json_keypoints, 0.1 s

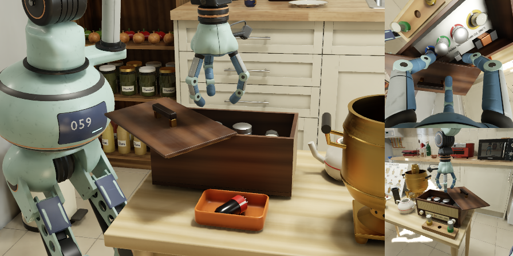R 444 62 906, -1 2 -100, 83 -56 -2, 60, tips 0 -38 147, 33 19 146, -33 19 146. Base. Camera 1137 -675 1209, -67 65 -35, 70 71 -3
{"arm": {"points": [444.8, 59.5, 1025.8, 410.8, 84.3, 906.6, 476.7, 39.8, 905.1], "thumb": [0.0, -37.8, 146.6], "index": [32.5, 19.1, 146.4], "middle": [-33.0, 18.5, 146.3]}, "base": [0.0, 0.0, 0.000]}

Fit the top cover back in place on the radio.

{"arm": {"points": [435.7, 45.6, 1029.6, 405.9, 76.4, 910.6, 464.0, 21.8, 908.7], "thumb": [0.0, -37.9, 146.6], "index": [32.6, 19.3, 146.3], "middle": [-33.1, 18.5, 146.3]}, "base": [-0.1, 0.2, 0.000]}
